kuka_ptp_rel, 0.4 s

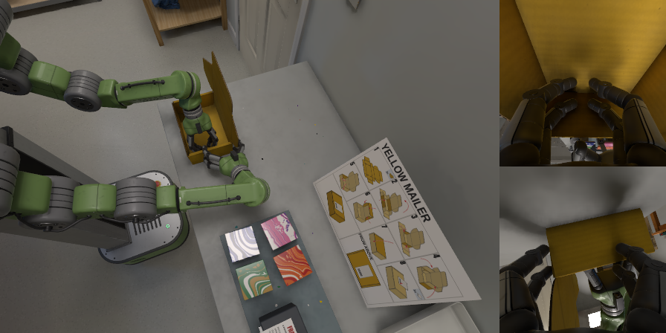R joints 12 6 52 25 108 -134 -133, 512 -82 64, -14 87 -48, -97 -4 22, 94, tips 18 -55 146, 18 55 146, -18 54 147, -18 -55 147. L joints -20 -16 63 56 60 -114 -119, 463 -44 30, 0 -41 -91, 100 -1 0, 16, tips 18 16 146, 18 -16 146, -18 -15 146, -18 16 147. Torso joints 695. Base. Camera 447 -481 885, 16 34 -93, 93 -36 3

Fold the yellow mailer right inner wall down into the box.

R: PTP_REL {A1 1.03, A2 2.25, A3 -1.42, A4 -1.72, A5 0.96, A6 -2.14, A7 -0.74}
R: GRIP(88.8)
L: PTP_REL {A1 0.10, A2 -0.68, A3 3.56, A4 -0.38, A5 -0.38, A6 -5.62, A7 3.46}
L: GRIP(15.7)
